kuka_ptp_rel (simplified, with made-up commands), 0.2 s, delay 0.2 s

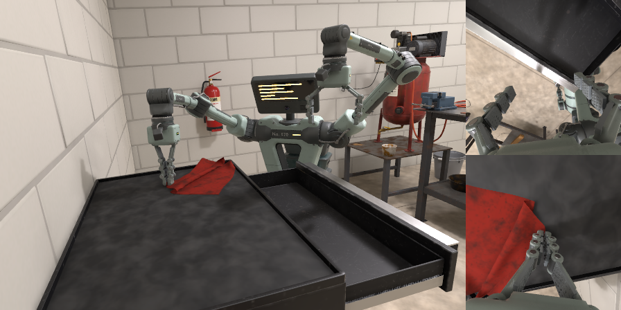R joints 120 12 -121 38 -54 94 2, 723 -158 981, 9 3 -99, 32 -95 0, 2. L joints -19 140 48 87 137 -106 33, 459 266 1110, 0 0 -100, 0 -100 0, 116. Torso joints 232. Camera 1367 451 1291, -83 -49 -28, -49 87 -7

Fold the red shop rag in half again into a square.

R: PTP_REL {A1 1.19, A2 -2.79, A3 0.52, A4 -2.37, A5 0.80, A6 0.45, A7 7.80}
R: GRIP(0.0)
